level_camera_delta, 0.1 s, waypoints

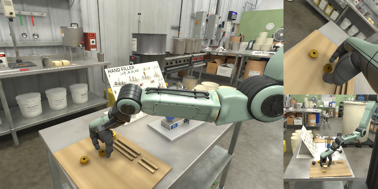R -134 403 479, 0 100 0, -76 0 65, 25, tips 20 27 149, 20 88 150, 8 53 90, -13 48 80. Base. Camera 437, 1 36 93, 100 -3 0

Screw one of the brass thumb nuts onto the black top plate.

R499507500500500500494t500505499i500496500m500499500r500500500 B500500501
